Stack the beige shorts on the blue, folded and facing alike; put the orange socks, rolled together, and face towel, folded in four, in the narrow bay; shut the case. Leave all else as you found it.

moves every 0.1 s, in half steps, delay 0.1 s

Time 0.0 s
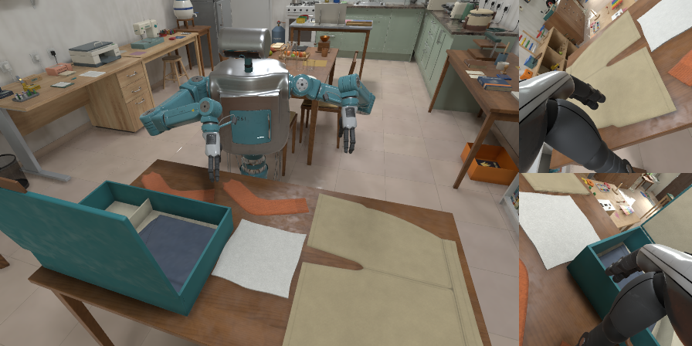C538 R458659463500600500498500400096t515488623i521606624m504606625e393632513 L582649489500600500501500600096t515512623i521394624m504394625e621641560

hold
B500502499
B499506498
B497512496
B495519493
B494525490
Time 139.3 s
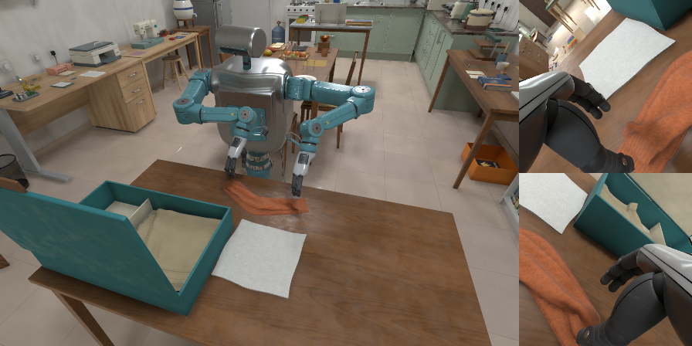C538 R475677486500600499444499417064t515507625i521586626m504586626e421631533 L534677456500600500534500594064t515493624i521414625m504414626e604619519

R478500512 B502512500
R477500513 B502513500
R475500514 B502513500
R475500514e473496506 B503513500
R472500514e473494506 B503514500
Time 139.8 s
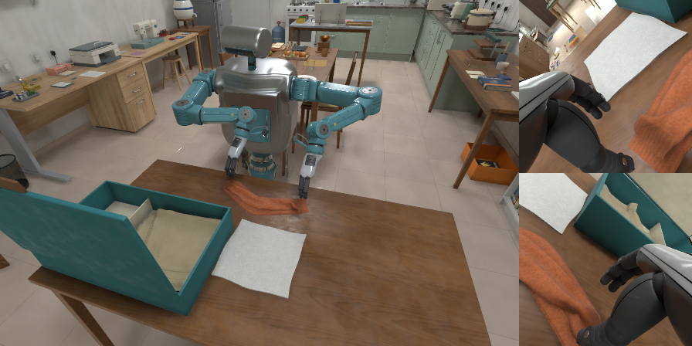C538 R476677486500600499444499417064t515507625i521586626m504586626e420631531 L540677452500600500534500594064t515493624i521414625m504414626e610619515

R472500514 B503515500
R474500516 B502515500
R474500516 B503515500
R471500516 B503516500
R470500514 B503516500
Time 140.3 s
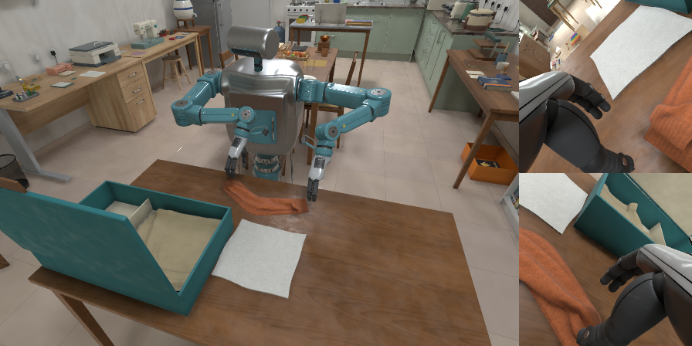C538 R476677486500600499444499417064t515507625i521586626m504586626e420631529 L547677448500600500534500594064t515493624i521414625m504414626e617619511

R469500517 B503516500
R468500518 B503516500
R469502517 B503517500
R471500516 B503517500
R469500517 B503517500
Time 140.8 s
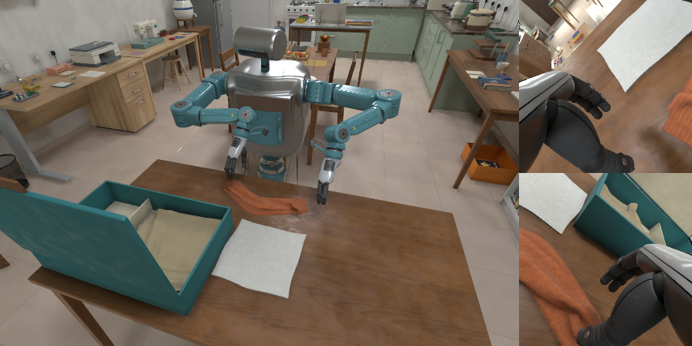C538 R476677486500600499444499417064t515507625i521586626m504586626e420632528 L555677444500600500534500594064t515493624i521414625m504414626e625619507

R468500518e468494515 B503517500
R468500518e469492517 B503517500
R469500517 B503517500
R469500517 B503517500
R469500517 B503516500
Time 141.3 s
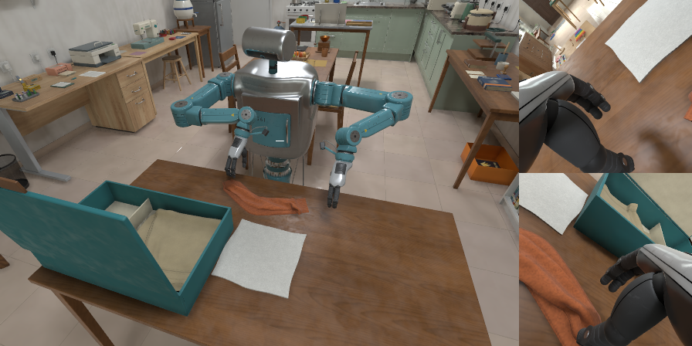C538 R476677486500600499444499417064t515507625i521586626m504586626e420631528 L564677439500600500534500594064t515493624i521414625m504414626e633619502

R469500517 B503516500
R469500517 B503516500
R469500517 B503516500
R471500516 B503516500
R471500516 B503516500
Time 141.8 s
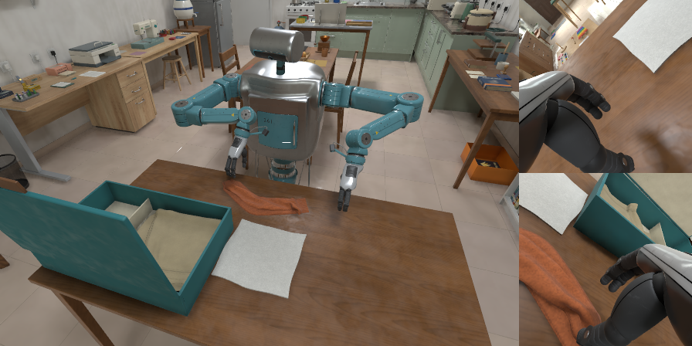C538 R476677486500600499444499417064t515507625i521586626m504586626e420631529 L572677434500600500534500594064t515493624i521414625m504414626e641619497

R471500516 B503516500
R474500516 B502515500
R474500516 B502514500
R474500516e478492523 B503514500
R474500513 B503514500
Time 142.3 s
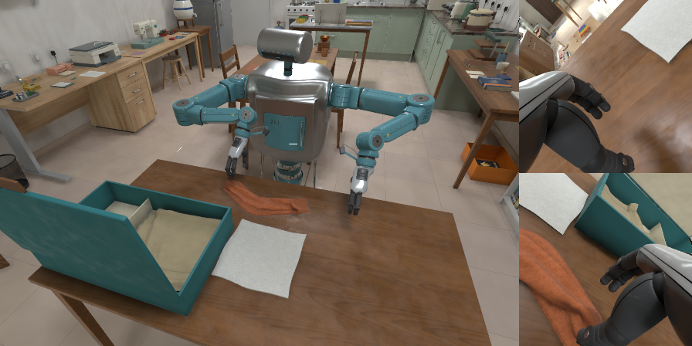C538 R476677486500600499444500417064t515507625i521586626m504586626e421632531 L579677430500600500534500594064t515493624i521414625m504414626e648619493

R475500512 B502513500
R477500513 B502513500
R477500513 B502512500
R480500510 B502511500
R481500512 B502511500
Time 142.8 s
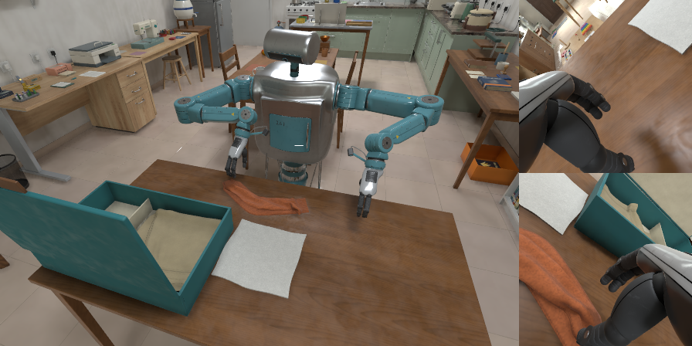C538 R476677486500600499444499417064t515507625i521586626m504586626e422631534 L586677426500600500534500594064t515493624i521414625m504414626e655619489

R481500512 B502510500
R482500510 B502510500
R484500509 B502509500
R484500509 B501508500
R485500508 B501507500
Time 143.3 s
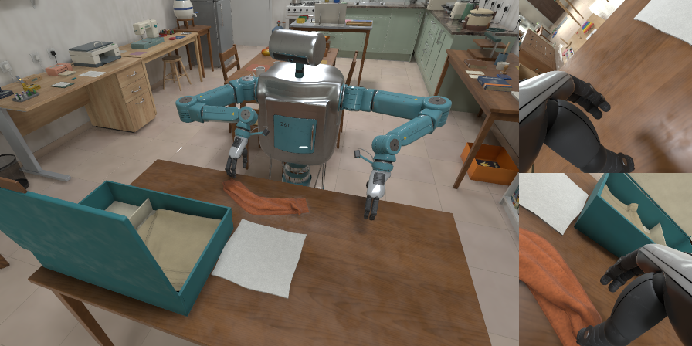C538 R476677486500600499444500417064t515507625i521586626m504586626e423630537 L590677423500600500534500594064t515493624i521414625m504414626e660619486

R487500506 B501507500
R488502505 B501506500
R491502505 B501505500
R491500505 B501504500
R493500504 B501504500
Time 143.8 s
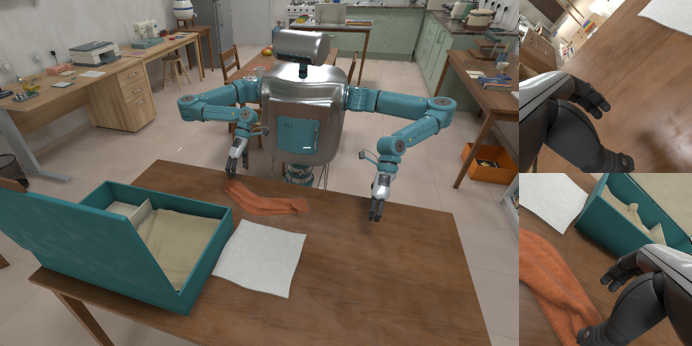C538 R476677486500600500444500417064t515507625i521586626m504586626e424630539 L594677422500600500534500594064t515493624i521414625m504414626e663619485

R494500503
B500502500
hold
hold
R500500500
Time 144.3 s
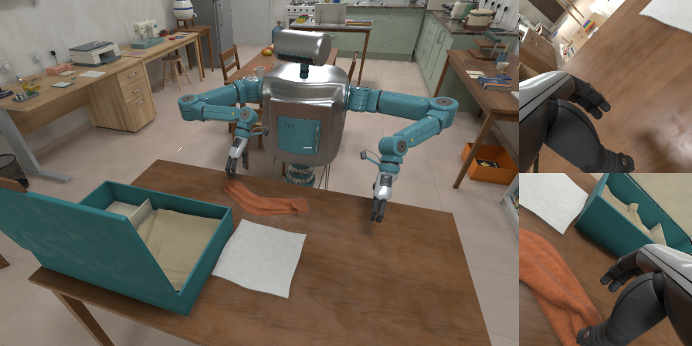C538 R476677486500600500444500417064t515507625i521586626m504586626e425630540 L595677421500600500534500594064t515493624i521414625m504414626e664619484

hold
hold
hold
R496500501500486500500t500501500i500501500
R491502502500472500500t500505500i500498500m500498500
R488502505500464500500t500502500i500499500
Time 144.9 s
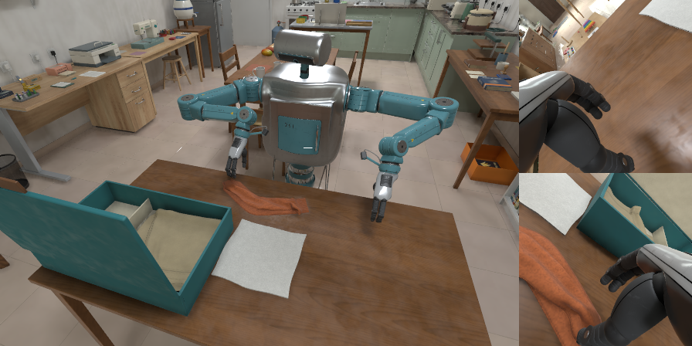C538 R476677486500600500449500414064t515507625i521586626m504586626e424630541 L595677421500600500534500594064t515493624i521414625m504414626e664619484

R490504504500464500500t500502500
R490504504500464500500t500507499i500495499m500497499
R490506504500464500500t500502500i500497500m500498500
R490508504499464499500t500504500m500497500
R491508505499464499500t500499500i500499500
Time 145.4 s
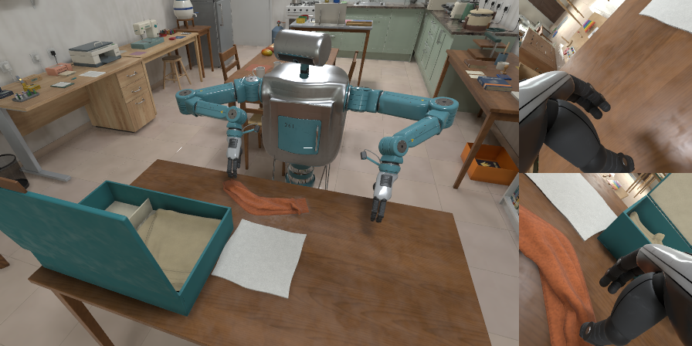C538 R473678487499600500480500402054t515513624i521582625m505582625e419629554 L595677421500600500534500594064t515493624i521414625m504414626e664619484

R491508505500464500500
R493510504500464500500t500499500i500498500m500499500
R491512502501464499500t500504500i500498500m500499500
R491512502501466499500t500502500i500498500m500498500
R493512504500466500500t500504500i500497500
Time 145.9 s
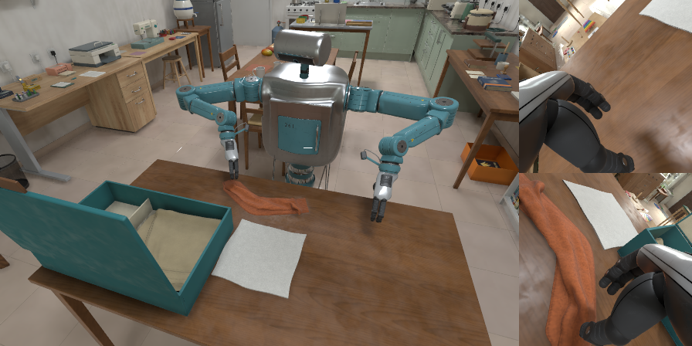C538 R471681488500600500512500401051t515515624i521580625m505580625e417629565 L595677421500600500534500594064t515493624i521414625m504414626e664619484

R493514504500464500500t500501500i500498500m500498500
R493514504500464500500t500503500i500498500
R493514504500466500500t500501500m500498500
R493516504500470500500t499500500
R493520504500476500500t500499500m499500500e500496503
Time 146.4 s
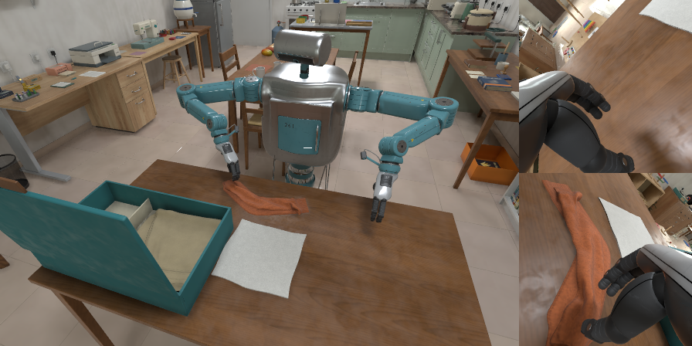C538 R469684489500600500542500409045t515517624i521577625m505577625e417629570 L595677421500600500534500594064t515493624i521414625m504414626e664619484

R493524504500480500500t499500500i500499500m500499500
R494526503500482500500t501500500
R496532504500482500500t500504500i500497500m500498500
R497530503500482500500t500501500i500499500m500499500
R497520503
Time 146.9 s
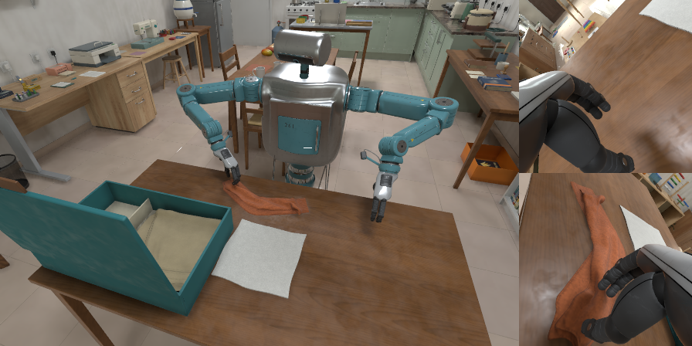C538 R468691490500600500558500419042t515518624i521575625m504576625e417630570 L595677421500600500534500594064t515493624i521414625m504414626e664619484

R499508501500496500500
hold
hold
hold
R500504500
R500508500
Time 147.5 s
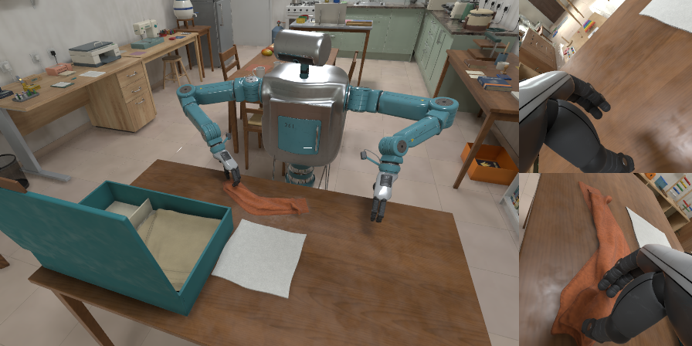C538 R467693490500600500561500421043t515518624i521575625m504576625e417630570 L595677421500600500534500594064t515493624i521414625m504414626e664619484

R500510500
R500508500
R500508500
R499510499
R497510500
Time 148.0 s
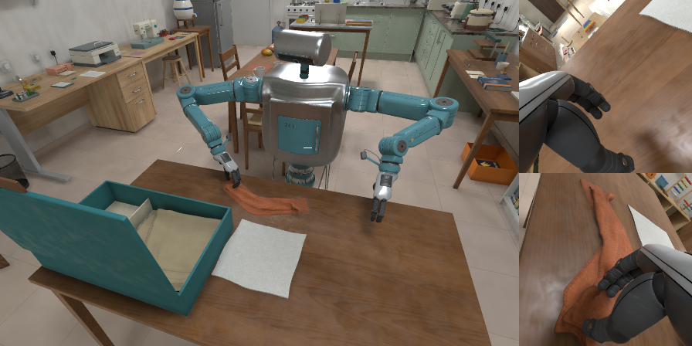C538 R467696491500600500561500421043t515518624i521575625m504576625e417631570 L595677421500600500534500594064t515493624i521414625m504414626e664619484

R499510501
R499510501
R500510500
R500510500
R500510500
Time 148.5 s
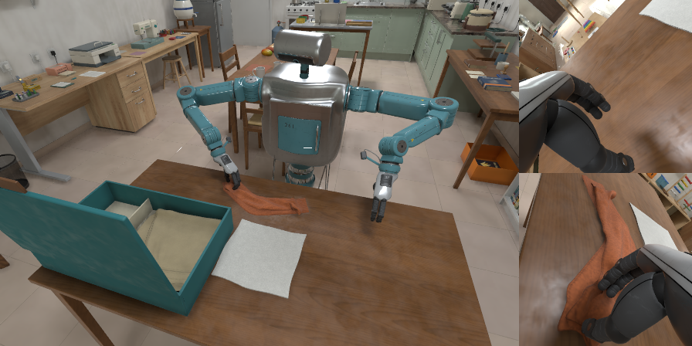C538 R467698490500600500561500421043t515518624i521575625m504575625e417632569 L595677421500600500534500594064t515493624i521414625m504414626e664619484

R500500500500500500500
hold
Ri500501500
hold
Rm499501501
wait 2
R499502501
R497504500
R499506499m500501500
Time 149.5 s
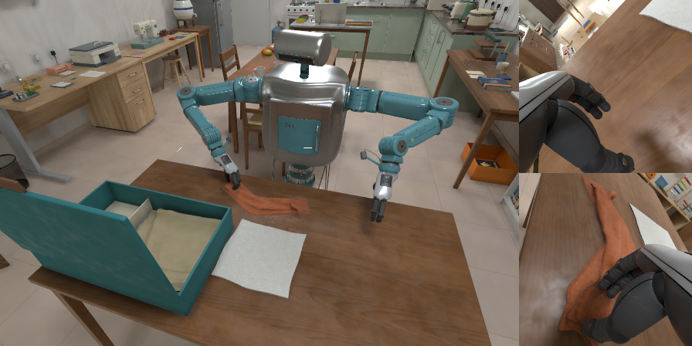C538 R467698491500600499561499421043t515518624i521576625m504575625e417632570 L595677421500600500534500594064t515493624i521414625m504414626e664619484

R500506500m501500500
Rt500504500i500498500m500499500
R500506500t501511498i500493499m500496499
R501506499t501518496i500489498m500494499
R500506497t501518496i500488498m500493499
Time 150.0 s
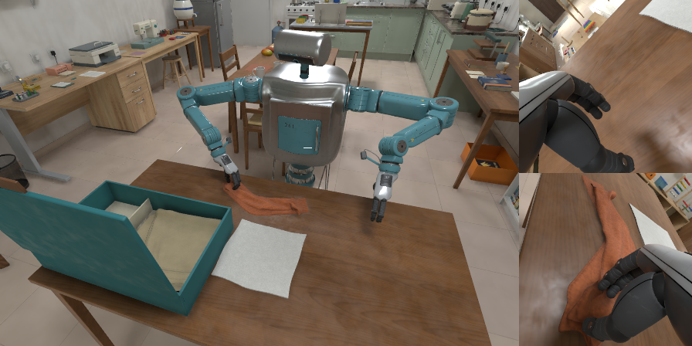C538 R467698490500600499561499421037t515522624i521573625m504574625e417632569 L595677421500600500534500594064t515493624i521414625m504414626e664619484

R500506497t501513497i500490498m500494499
R501504499t501508499i499493499m500494500
R501506499t500506499i499494499m500495500
R503506497t500505499i500495499m500495500
Rt500506498i500494499m500495500
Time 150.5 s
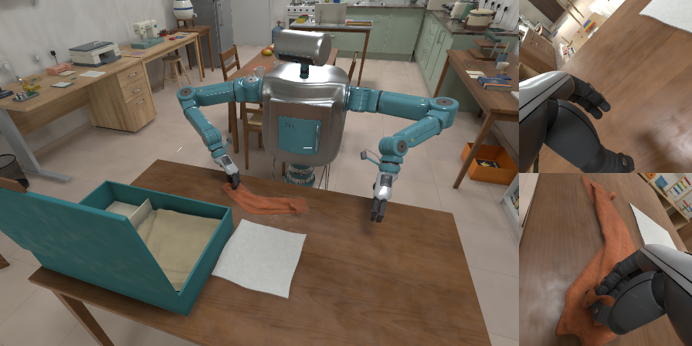C538 R468699489500600499561499421007t517540621i520560623m504565623e417632568 L595677421500600500534500594064t515493624i521414625m504414626e664619484

R501506499m500495500
R501506499t501507498i500495499
R501506499t501508498i500494499m500496500
R501506499i500494498m500496500
R501506499t501509497i500493498
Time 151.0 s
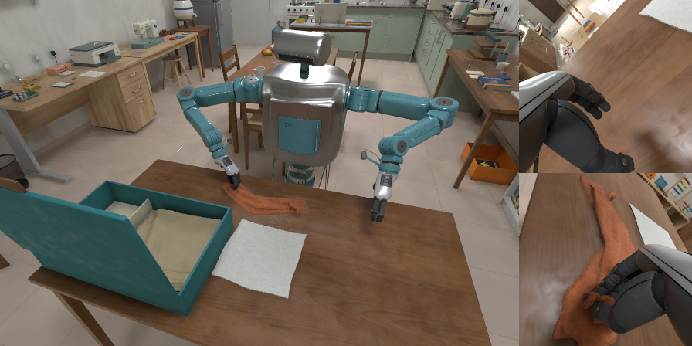C538 R468699489500600499561499421003t516541621i521557623m504560623e417633567 L595677421500600500534500594064t515493624i521414625m504414626e664619484

R501508499t501510497i499493498m500496500
R503508497
Rt501511496i499492497m500496499
R501508499t501512496
R501508499i500491497
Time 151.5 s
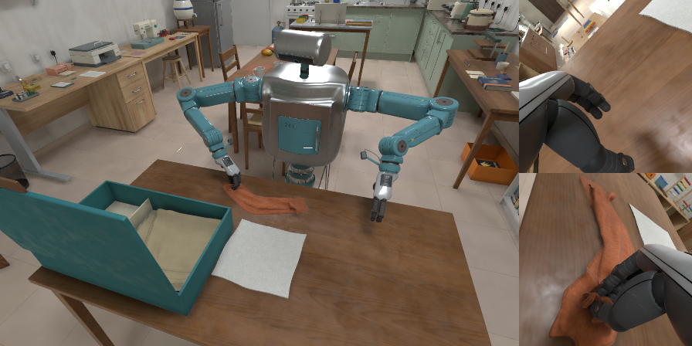C538 R469699488500600499561499421002t516540622i520557624m504557623e418633566 L595677421500600500534500594064t515493624i521414625m504414626e664619484

R501506499
Rm501497500
Rt501513495
Ri500491497m500496500
hold
Rt501514495m500496499
Ri499490497
hold
R500500500500500500500
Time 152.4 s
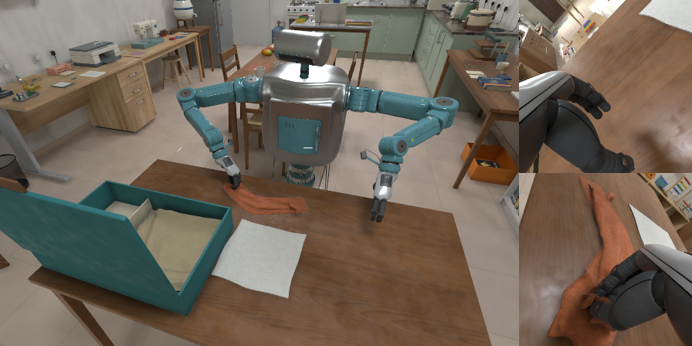C538 R469698488500600499561499421001t516540623i521556625m504555624e418633566 L595677421500600500534500594064t515493624i521414625m504414626e664619484

Rt500510497i500494498m500498500
R500500500503500500500t499499500i500501500m500503501
R501496501t499492501i500506500m500507501
R500494500t499493501i500505500m500506501
R500492500t499488501i500509500m500510501
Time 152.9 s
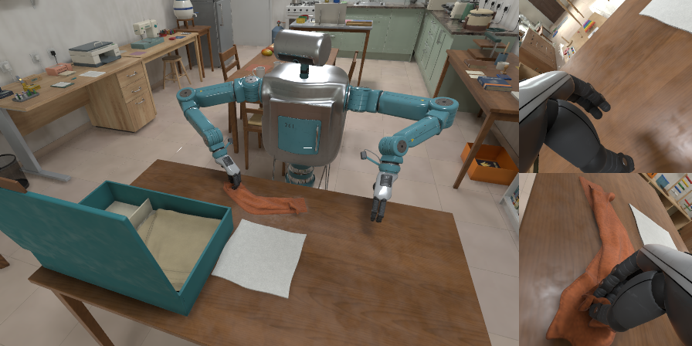C538 R469698488500600500561500421009t516536624i521559625m504559625e418633566 L595677421500600500534500594064t515493624i521414625m504414626e664619484

R500492500t499495501i500504501m500506501
R500492500t500492500i500507500m500508500
R500494500t500498500i500503500m500502500
R501496501t500493500i500507500m500506500
R501496504t500498500i500502500m500501500
